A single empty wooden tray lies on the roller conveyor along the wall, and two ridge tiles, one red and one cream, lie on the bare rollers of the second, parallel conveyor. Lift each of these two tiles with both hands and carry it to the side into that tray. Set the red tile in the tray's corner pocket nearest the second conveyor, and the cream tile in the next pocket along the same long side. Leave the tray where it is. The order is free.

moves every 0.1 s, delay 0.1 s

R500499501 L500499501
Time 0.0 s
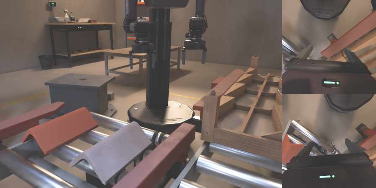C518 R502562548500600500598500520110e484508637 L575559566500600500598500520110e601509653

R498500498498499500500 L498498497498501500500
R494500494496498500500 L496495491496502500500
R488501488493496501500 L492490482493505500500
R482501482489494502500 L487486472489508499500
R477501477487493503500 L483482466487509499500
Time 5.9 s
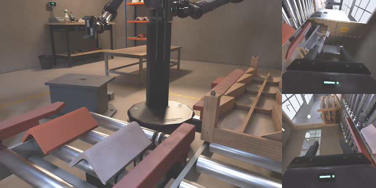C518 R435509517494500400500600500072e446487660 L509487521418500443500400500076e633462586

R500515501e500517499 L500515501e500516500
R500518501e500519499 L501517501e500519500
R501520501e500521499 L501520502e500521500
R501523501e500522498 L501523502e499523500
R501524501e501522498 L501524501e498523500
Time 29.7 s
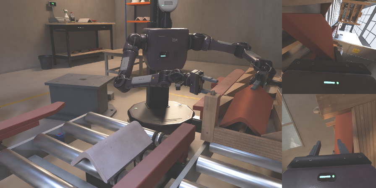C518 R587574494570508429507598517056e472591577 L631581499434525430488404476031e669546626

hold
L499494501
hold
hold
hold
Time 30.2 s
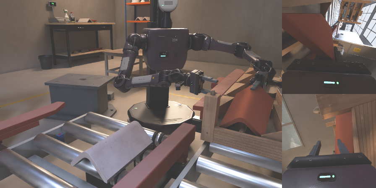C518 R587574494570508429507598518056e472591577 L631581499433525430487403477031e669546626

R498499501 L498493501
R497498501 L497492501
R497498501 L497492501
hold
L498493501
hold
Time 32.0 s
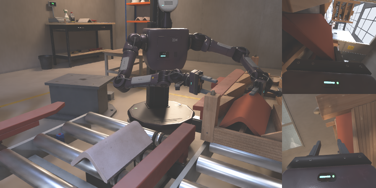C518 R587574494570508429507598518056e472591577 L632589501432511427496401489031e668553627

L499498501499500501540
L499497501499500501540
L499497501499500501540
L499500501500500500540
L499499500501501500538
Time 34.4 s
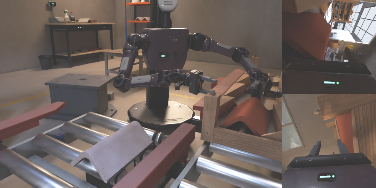C518 R585574493569508428507598517056e471591577 L632590501432511427495401489110e668554627

R464505491498510501500 L515497530509500492500
R456509490498512502500 L514488534510499492500
R452510489498513502500 L509479534509498492500
R451511488497514502500 L498467528506496495500
R451512489497514502500 L487457519502494499500
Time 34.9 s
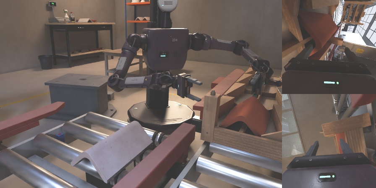C518 R565578489554508416506599513072e461592583 L639585517437531429482405474110e673542643

R451514489498514502500 L476457512499495501500
R451515488498514502500 L468460509498496501500
R452517489497514502500 L461466505497498501500
R452518490497513502500 L456472502496500502500
R453520490498513502500 L452478498495501503500
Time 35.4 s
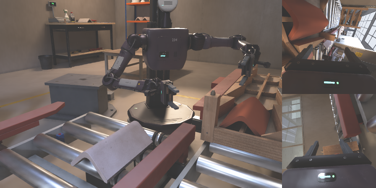C518 R538586484530505405505600507072e453592591 L626564524443531424485405473110e673536654

R453520490498513502500 L450481497494501503464
R455522490498513502500 L449482496494502503500
R456522491497513502500 L450482496495502502500e501505475
R460522492498512502500 L449486496495502502500e499505470
R466520494498510501500 L448489495495502502500
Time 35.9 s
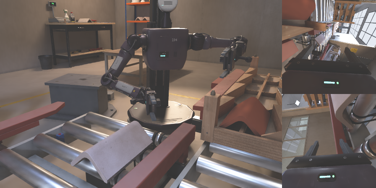C518 R512598479506502400502600502072e450593596 L599553523440520423489402483104e673538645

R475515496499507501500 L449494494496502502500
R484510497500504501500 L449497493496501502500
R492503499499502500500 L450502493497501502500
L450507492497501502500
L452511490e482517458
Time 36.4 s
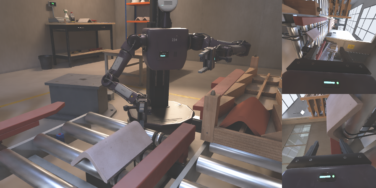C518 R500606477495500400500600500072e451594598 L570551520437512424493401490074e669545625

L452516490498501500500e478517459
L454518490e475520462
L456522490499500501500e472521465
R500499500 L460523490
L465521491
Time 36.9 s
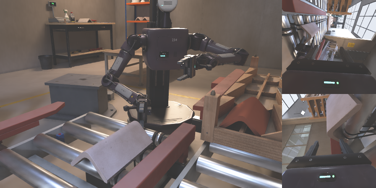C518 R500606477495500400500600500072e451594598 L544560514436509424494400493074e656556604

L475517494
L485510496
L494504498
L498501500
hold
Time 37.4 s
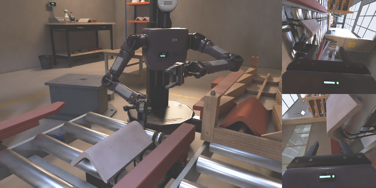C518 R500606477495500400500600500072e451594598 L531568511436508424495400494074e646562596

hold
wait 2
R501499501 L502499501
R502499500
hold
hold
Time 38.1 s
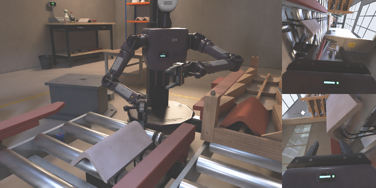C518 R501606477495500400500600500072e451594598 L532568511436508424495400494074e646562596

hold
R498502496
R494505489
R488504480
R485502475500500500460
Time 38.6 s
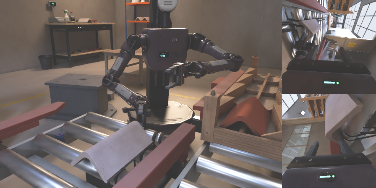C518 R499608473495500400500600500072e452594597 L532568511436508424495400494074e646562596

R487500478501500500460
R491500486501500500460
R495499494
R499499499500500500460
R500498500499500500460
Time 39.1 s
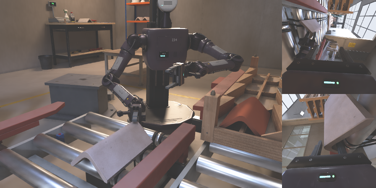C518 R493608464495500400500600500039e452592593 L532568511436509424494400494074e646562596

R500498500499500500468
hold
R500498501500500500500
hold
R501498501
R503498504
R506497509
R512496518
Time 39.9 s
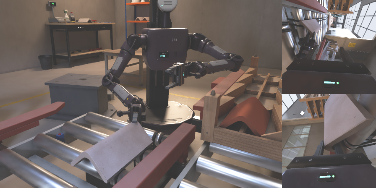C518 R493608464494500400500600500032e452592593 L532568511436509424494400493074e646562596

R517496527
R521495532
R523495535
R525495535e502505510
R524496535
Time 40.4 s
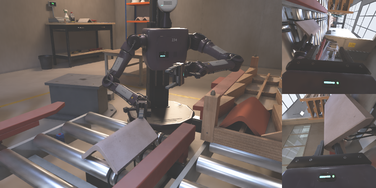C518 R501608477494501400499600501032e452595598 L532568511436509424494400493074e646562596

R522496532
R519498528
R514499520
R509498512499499499540
R505498507499499499500
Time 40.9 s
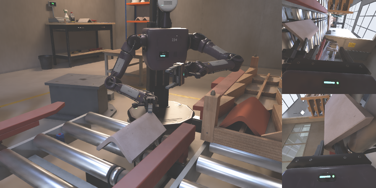C518 R511608492494501400499600501032e455598603 L532568511436508424495400494074e646562596

hold
hold
hold
hold
R501500502
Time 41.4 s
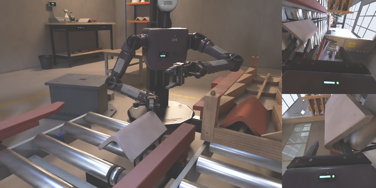C518 R512608494495500400500600500072e455598604 L532568511436508424495400494074e646562596

R504500507
R508499514
R514498524
R515497533500499500500
R496493534500497500500 L498503500
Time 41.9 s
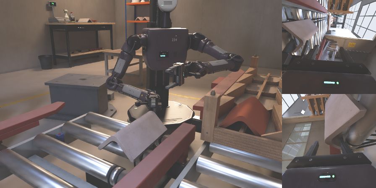C518 R516608500495500400500600500072e456600606 L532568511436508424495400494074e646562596

R474487529499493500500 L495509499
R462484520499490500500e436456506 L490519497
R459483511500487500500 L487526495
R465485496500484500500 L486534494
R473487484500483500500 L485539493
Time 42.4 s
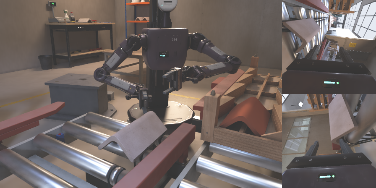C518 R503602513510500400500600500072e432583612 L528576509436509424494400493074e642566595

R477489476500483500500 L485541493e478517494
R480490473500482500500 L487541494
R481490472500482500500 L490537495
R481491472501482501500 L493531496
R480491473501482501500 L496522497
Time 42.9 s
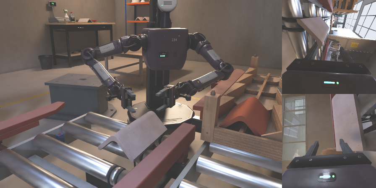C518 R490596501542500409500600500072e417553606 L520599506436508424494400494074e630576593

R480490473500482500500 L499514499
R480491473500482500500 L500506500
R480491473500483501500
R480491474501483501500
R480491475501482500500
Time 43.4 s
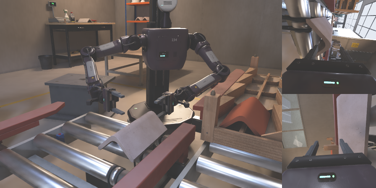C518 R479592485570501429499600500072e418553602 L519606505436508424495400494074e627579594

R482492477500483500500
R484492480500485501500
R488493486500489501500
R492493491500493500500
R497496496
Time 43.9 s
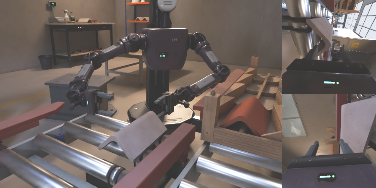C518 R469588473588502452499600501072e428558585 L519606505436509424494400493074e627579594

L500499501
hold
hold
L496500496499500501500
L491502489497499502500
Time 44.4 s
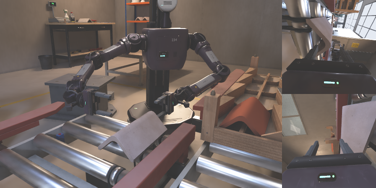C518 R468588472589502454499600501072e430557582 L518606504436508424495400494074e627579594

L484504480496498503500
L478504472495498504500
L476501469
L478500470499499501460
L483499477499499500460
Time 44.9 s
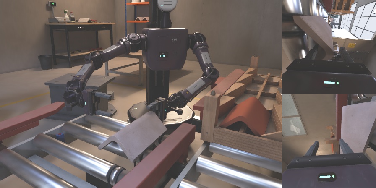C518 R468588472589502454499600501072e430557582 L508608493437500422500400500074e609582590

L489499486500500500460
L496498494
L500498499500500500460
L501498501500500500460
L500499501500500500461
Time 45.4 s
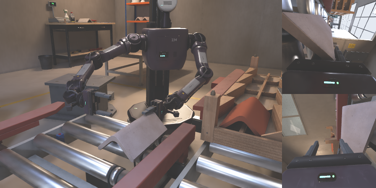C518 R468588472589502454498600501072e430557582 L503608485437500422500400500032e599581588

L500498501
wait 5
L499498501
hold
hold
L500496500501499503500
L501494499503499506500
L504490497505499510500
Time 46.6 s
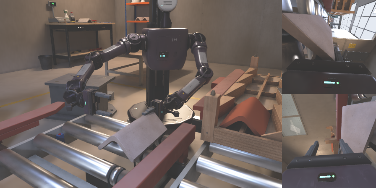C518 R468588472589502454499600501072e430557582 L503608485438500422499400500030e599580588

L506486496507498514500
L509483494508497518500
L510483493508496519500e497503503
L511483493507496519500e496503503
L511485493507497518500e496505504
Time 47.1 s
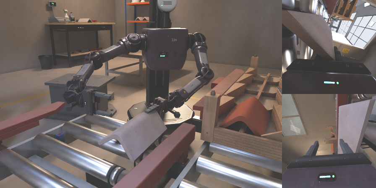C518 R468588472589502454499600501072e430557582 L506604483440499420520403486031e600581588

L512487494507497518500e496507505
L512489494506497519500e494507505
L513490494506497519500e494506505
L514491494507498518500
R504501500 L513493494506499516500
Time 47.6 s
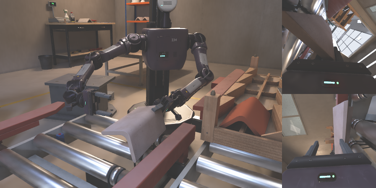C518 R468588472589502454499600501072e430557582 L512599479445494416549416474030e601584591

R509504497 L512494495506499515500
R516508493 L509495497504499512500
R523511490 L506497499502500508500
R529512487500499500500 L502497500
R534510484 L500497501500500503500
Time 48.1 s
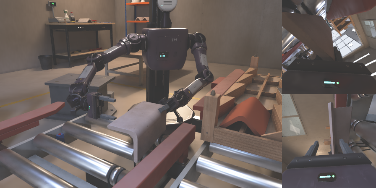C518 R474592468589502454499600501072e434559578 L518597476448492415565431467030e601586593

R533506485
R528502489500500501460
R520499493500501501460
R513498496500501500460
R506499499
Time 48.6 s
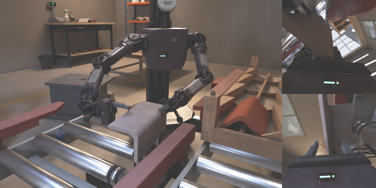C518 R489595460589502455498600501072e444562570 L518597476449492415565432467030e601586593

hold
R500498501499500500460
R500498501499500500460
R501498502500500500464
hold
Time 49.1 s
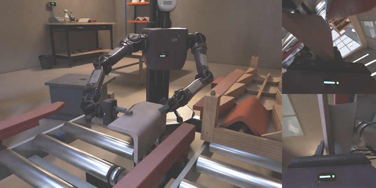C518 R491595459589502455499600500032e445562569 L518597476449492415565432467030e601586593

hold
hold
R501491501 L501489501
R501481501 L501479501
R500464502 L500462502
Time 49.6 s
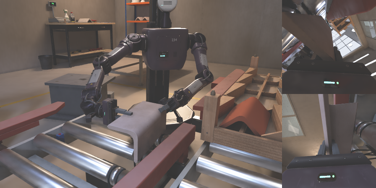C518 R491595460589502455498600502018e444562570 L518597476449493415565432467030e601586593

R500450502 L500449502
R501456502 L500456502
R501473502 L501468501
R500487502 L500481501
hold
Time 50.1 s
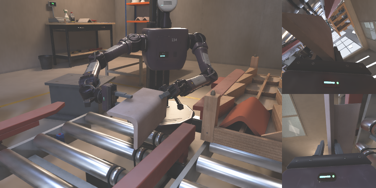C518 R491578460589503455498600502033e437555573 L518581476449496414565433464030e607583590

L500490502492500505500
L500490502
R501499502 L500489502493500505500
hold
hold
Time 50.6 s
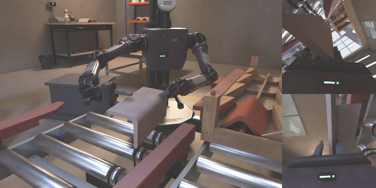C518 R491576459589502455499600501038e437555573 L518580476448496414564432465030e607583590

hold
L501493502
L501491501
L501491501496500505500
L501491501495500505500
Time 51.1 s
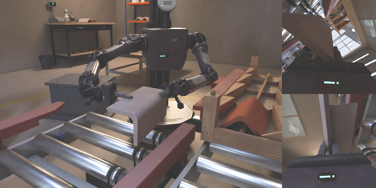C518 R491577459589503455498600502018e437555573 L518579476448493415565432466030e607583590

hold
L501492502495500505500
R501496503 L502491502
R504491506 L505486505
R509484510 L510479509495501505500e513497500
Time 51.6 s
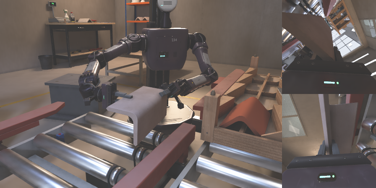C518 R491576460589503455498600502018e437554573 L518579476448493415565432466030e607583590

R518477518498500499500 L519472516e525497505
R525473525497501498500 L527467523494502504500e532501512
R531470530496501498500 L532465528493502504500e536502517
R533470532496501499500 L534464529493502505500e536500520
R534470533497501499500 L535464530494503505500e536498522
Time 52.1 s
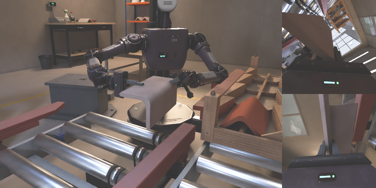C518 R504565471588501452499600500018e429554582 L532567487447492416563430466030e624581594

R534470533497501498500 L535464530494503504500e535496523
R534470533 L535465530493503504500e533494524
R534470533496500499500 L536465530e532491526
R535472533497500498500 L536466530494503504500e531489528
R536473533497500498500 L538466529494503504500e530487530
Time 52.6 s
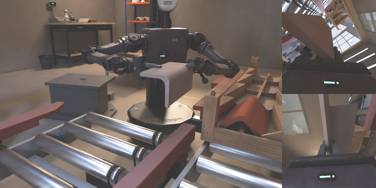C518 R522551486586499449500600498018e423550589 L550553501444491418561429466030e646575606

R537474532497500499500 L539468529e528485533
R539475532497500499500 L540469530494502505500e527482537
R540478532 L541471529494502504500e525479540
R540480531497500498500 L542473529495502504500e522475543
R542482531 L543476528495502504500e519471546
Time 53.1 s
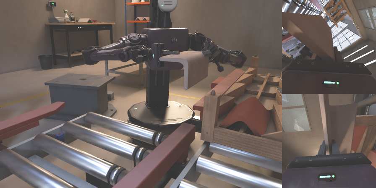C518 R545538504584496446502600496018e425551587 L574540518440490420559427465030e665562626

R543484530498499499500 L544478528e516465550
R544487529498499499500 L546481528e510457550
R545489529 L546482527496501504500e504452549
R545491528499500499500 L546484526e495448545
R546493528 L547487525497501504500e491446539
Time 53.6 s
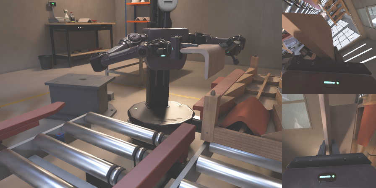C518 R570531519583495445504600496018e438558573 L599533533438490422558427464030e673537655

R547496527 L548490524e487456533
R547498526499499500500 L548492523497499503500e486469527
R547498526 L548493523498499503500e487477521
R547500526 L548494523e489486517
R548502525498498500500 L549497522498499503500e491492514
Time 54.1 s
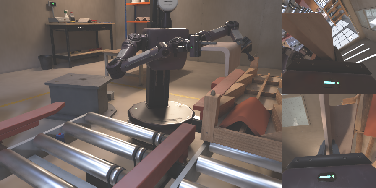C518 R597530533583496444504600498018e465565560 L626531546437491423558428462031e665512673

R548503524499498500500 L549498522e494497510
R547504524499498501500 L548499521498498503500e497502507
R547506523499497501500 L548501521499498503500e498506506
R548511520500496501500 L548506520500496504500e500509504
R548517516501494501500 L546512518501494504500e501508502
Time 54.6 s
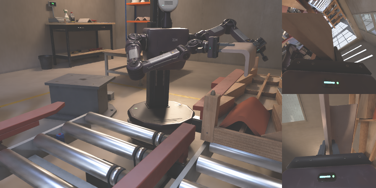C518 R625534544584497446504600501018e492566556 L653534558439493421559429461031e661509678

R545524510502491502500 L542519514502491504500e501508501
R540531504503489502500 L536525509503489505500e501506499
R535537497504488502500 L530531504504487505500e501503497
R530539493504487502500 L523533501504486505500e501503497
R522538491503487502500 L516532498504486505500e501503497
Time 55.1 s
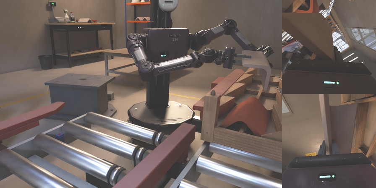C518 R648552544593504463501599513018e508569561 L673551564455500411568435466031e662510679

R516533491503488502500 L511527497503488505500e502503496
R510524493501491501500 L507519497501491504500e503503495
R506515496500494500500 L505511498500493503500e503504497
R502506499 L503502499e501504500
R499499501 Le501504500
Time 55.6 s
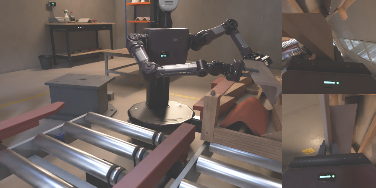C518 R656567539598509480495598521018e512569562 L677564562470508405574439472031e662509677

L501494500
hold
hold
R498498502 L501495500
R497501502 L501498500496499502500
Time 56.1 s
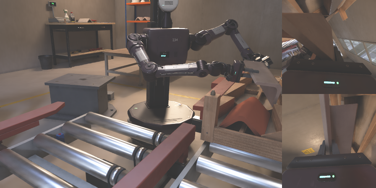C518 R656567539598509480495598521018e513569563 L678565562470508405575440472031e663510677

R497506502496500499500 L500503499
R496509501496501499500 L500507499496500502500
R496511502 L500509499
R497511502 L501508499
R498507502 L501504499497499502500
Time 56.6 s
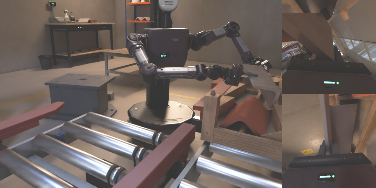C518 R655573539597509478495598520018e512572564 L677572561469506405574439472031e665514675

R498503502498500499538 L501500500
R499501502499500500500 L501496502497499503500
R500500502499500500500 L501492503496500503500
R500500501499500500500
R498500500
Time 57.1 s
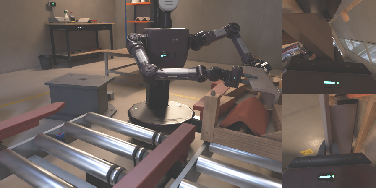C518 R656576539597510478494598520026e512573564 L678574562469507405575440471031e666516674

R493498501
R486498503
R477496505 L501493501494502500500
R469495506 L503493500494504498500
R462494507 L505493499493507496500
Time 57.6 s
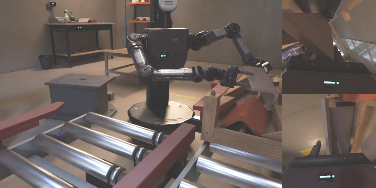C518 R649575540597510478494598520056e507574563 L678574562466507406573439469031e666516673

R458493508 L506493499492509493500
R460492508 L505493498492510491500
R465493507 L504492498492510490500
R475495505 L502493499491510489500
R485496504 L501494499490510489500
